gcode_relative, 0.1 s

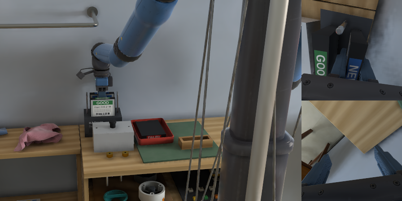R 568 -276 205, 10 -1 -99, 50 87 4, 94. L 632 370 120, 0 0 -100, 100 1 0, 24. Base. Camera -1076 430 813, 92 -14 -37, -14 -99 3

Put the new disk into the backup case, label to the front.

T2 G91 G1 X0.1 Y0.1 Z-2.8 A0.0 B0.0 C0.0 S7.3
